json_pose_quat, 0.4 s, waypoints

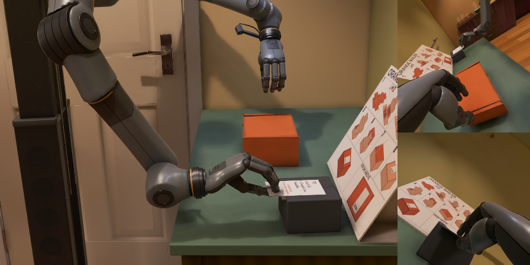R 433 -424 81, 84 -4 -54, 53 -4 84, 2, tips 17 35 124, 24 54 125, 6 54 125, -13 57 121. L 520 103 171, -5 -2 -100, -5 100 -2, 33, tips 17 -22 124, 26 -72 125, 6 -72 124, -15 -72 121. Base. Camera 243 -1476 544, 4 95 -31, 100 -6 -4
{"right": {"position": [0.433, -0.424, 0.081], "rotation": [0.348, 0.638, 0.601, 0.334], "gripper": 0.002, "thumb": [0.017, 0.035, 0.124], "index": [0.024, 0.054, 0.125], "middle": [0.006, 0.054, 0.125], "ring": [-0.013, 0.057, 0.121]}, "left": {"position": [0.520, 0.103, 0.171], "rotation": [0.028, 0.027, -0.999, 0.010], "gripper": 0.033, "thumb": [0.017, -0.022, 0.124], "index": [0.026, -0.072, 0.125], "middle": [0.006, -0.072, 0.124], "ring": [-0.015, -0.072, 0.121]}, "base": [0.000, 0.000, 0.000]}

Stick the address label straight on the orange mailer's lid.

{"right": {"rotation": [0.347, 0.638, 0.601, 0.334], "gripper": 0.000, "thumb": [0.019, 0.048, 0.119], "index": [0.023, 0.044, 0.121], "middle": [0.006, 0.052, 0.123], "ring": [-0.012, 0.049, 0.121]}, "left": {"position": [0.520, 0.102, 0.171], "index": [0.026, -0.072, 0.124], "ring": [-0.015, -0.073, 0.121]}}
